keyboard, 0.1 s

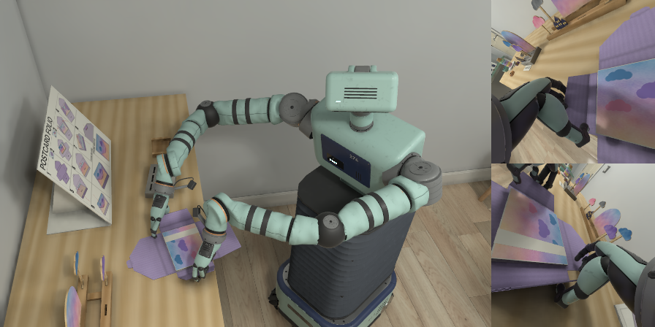R -232 1103 920, -4 99 -13, -31 -13 -94, 37, tips 17 6 96, 13 75 97, 5 37 62. L -87 1096 770, 5 99 13, 40 -13 91, 36, tips 12 -4 96, 15 -68 98, 5 -37 62. Base. Camera 1911, 2 67 75, 100 -3 0

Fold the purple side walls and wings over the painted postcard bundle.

R> thumb -2 -1 0 L> d7 w3 z2 index -1 -1 0
